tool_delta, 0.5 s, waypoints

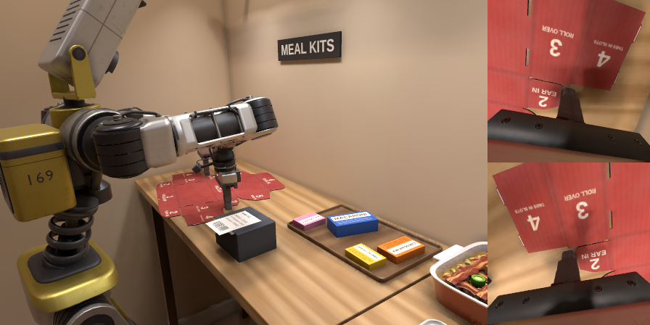R -80 439 1032, 0 100 0, -28 0 96, 0. L -185 439 1396, 0 100 0, -28 0 96, 0. Base. Camera 1311, -2 28 96, 100 7 0

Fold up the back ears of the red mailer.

R496505502500501497500 L502488502500500498500 B500500500
